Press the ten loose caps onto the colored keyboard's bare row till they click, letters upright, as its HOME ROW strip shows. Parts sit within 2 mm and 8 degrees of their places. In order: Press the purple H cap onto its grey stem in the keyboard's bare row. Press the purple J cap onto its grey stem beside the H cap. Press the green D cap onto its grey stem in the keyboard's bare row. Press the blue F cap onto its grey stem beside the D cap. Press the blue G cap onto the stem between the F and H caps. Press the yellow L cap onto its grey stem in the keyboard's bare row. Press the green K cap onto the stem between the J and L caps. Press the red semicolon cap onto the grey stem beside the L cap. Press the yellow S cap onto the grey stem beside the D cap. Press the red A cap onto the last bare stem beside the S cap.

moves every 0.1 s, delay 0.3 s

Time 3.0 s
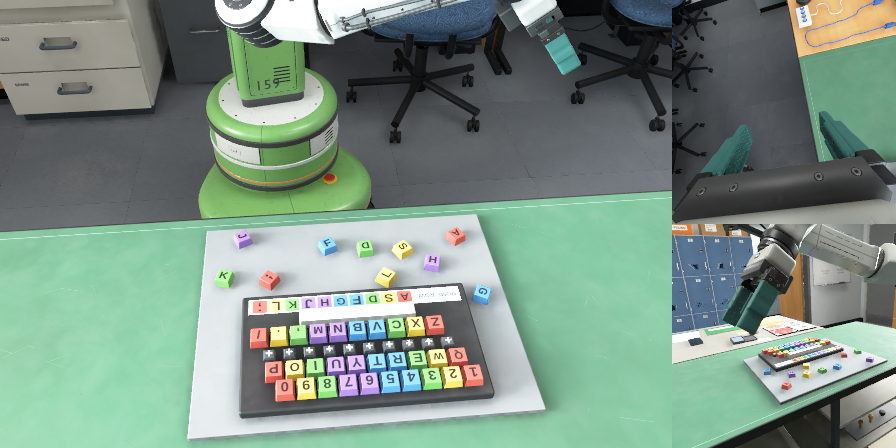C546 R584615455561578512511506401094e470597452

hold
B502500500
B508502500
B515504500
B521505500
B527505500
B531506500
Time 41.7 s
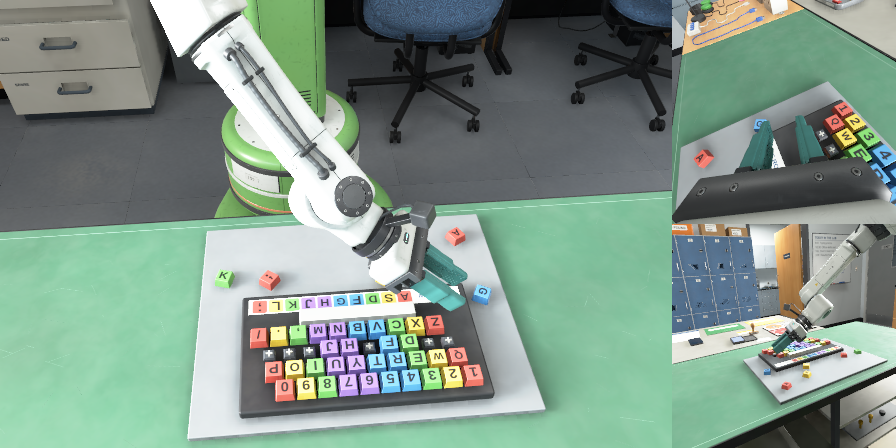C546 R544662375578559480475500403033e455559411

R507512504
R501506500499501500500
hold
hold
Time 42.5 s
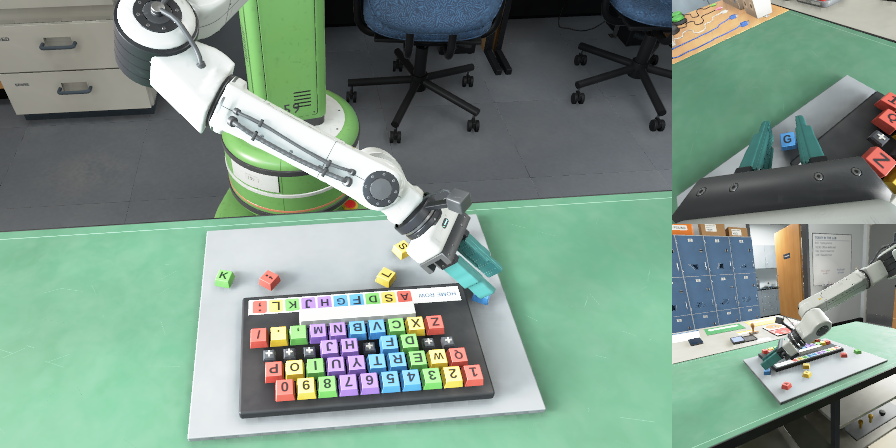C546 R556669383574557466459500409033e443591417

hold
hold
hold
hold
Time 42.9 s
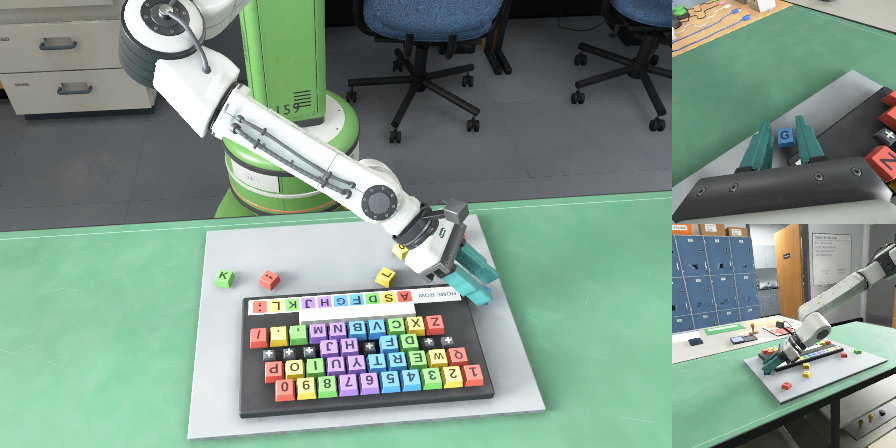C546 R556673383576557469462500408033e445590415

hold
R500496500
R499492500500500500494
R497482499500501500500
R493475496501505500500
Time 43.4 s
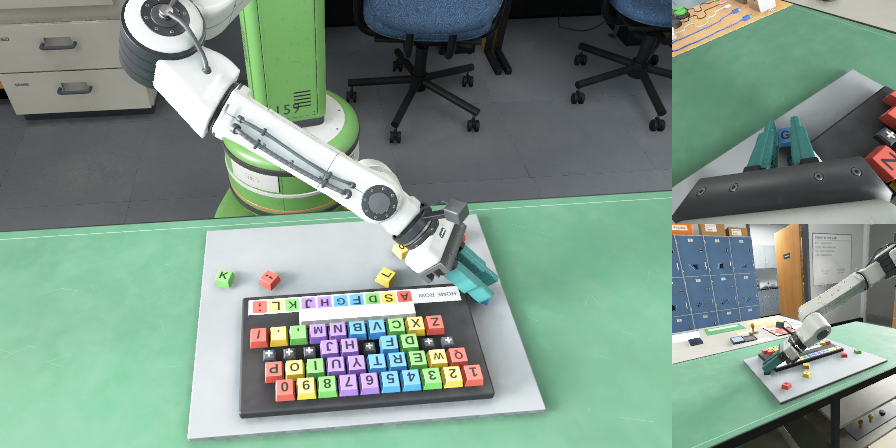C546 R556673383576557469462500408021e445591415

R479475486501515500500
R464481477500526500500e460537536
R451488470499534500500e462559547
R445494465499539500500e474564547
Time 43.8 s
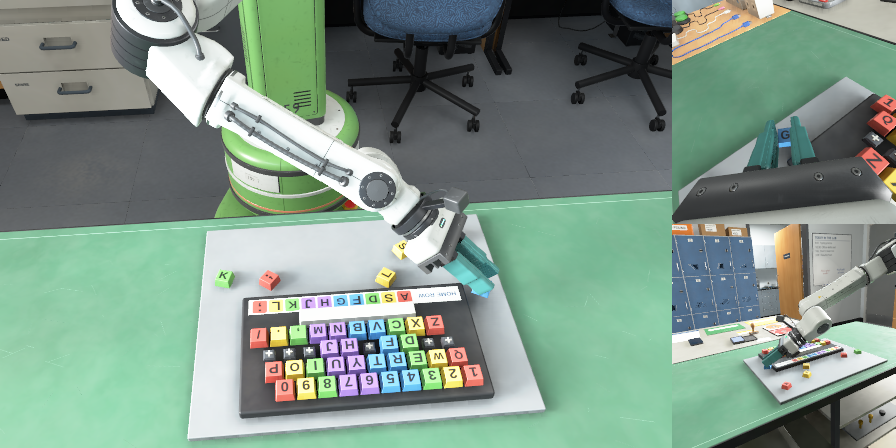C546 R554666382575558467459500409021e443586416

R441498463500542499500e489560540
R443500465499540500500e501548528
R457500475499531500500e506532516
R473500484500520500500
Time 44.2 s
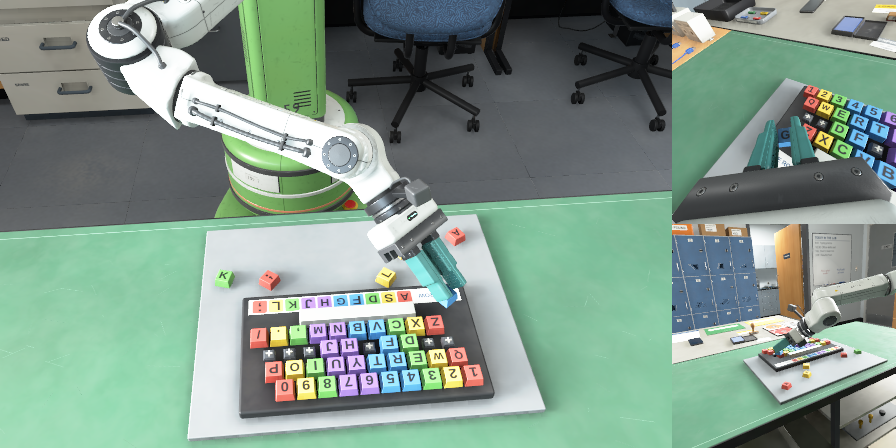C546 R536661370553558438424500435021e428606433

R482502490500514501500e504491489
R484503491500512501500e502451466
R485502491500511500500e508425453
R489503493500508500500e517424455
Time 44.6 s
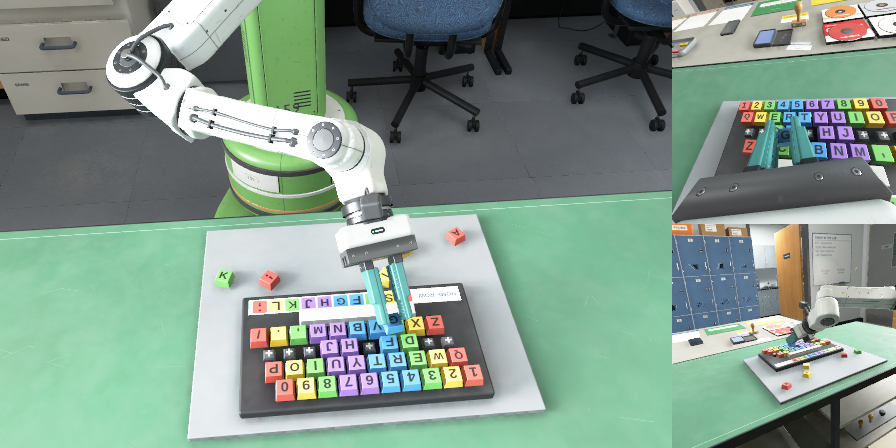C546 R519661360524558422404501472021e429619441

R493504496500505500500e521440466
R496503498e514467482
R498501499501501500500e504490495
hold
